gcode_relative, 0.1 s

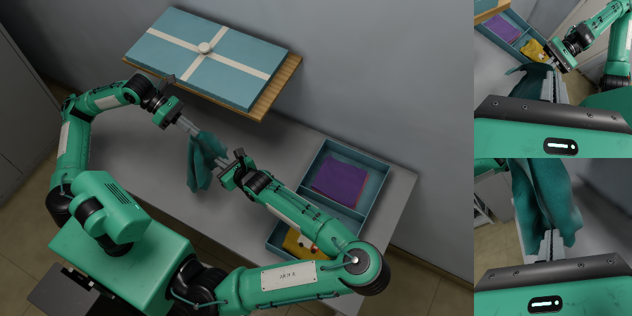R 437 -43 300, 25 86 -44, 96 -28 0, 2. L 439 31 416, 0 -89 -45, -85 -24 46, 2. Base. Camera -51 -509 1452, 39 32 -86, 52 -85 -8

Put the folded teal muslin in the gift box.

T1 G91 G1 X-0.6 Y-6.8 Z3.4 A-1.6 B0.3 C1.1 S0.0
T2 G91 G1 X0.4 Y-0.6 Z0.3 A2.0 B-0.2 C-0.2 S0.0
